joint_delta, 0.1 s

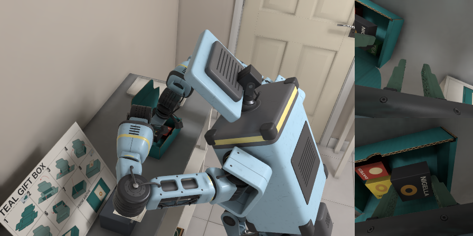R joints 142 8 -102 102 -90 77 -89, 484 32 938, 31 1 -95, -4 100 -1, 58. L joints 135 52 -88 120 101 -83 83, 461 181 981, 14 -20 -97, -23 95 -23, 30. Torso joints 351. Base. Camera -81 1048 1975, 32 -70 -63, -89 -45 5

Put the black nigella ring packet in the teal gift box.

R488500489521481490523492 L500499500499500500500500 B500500500
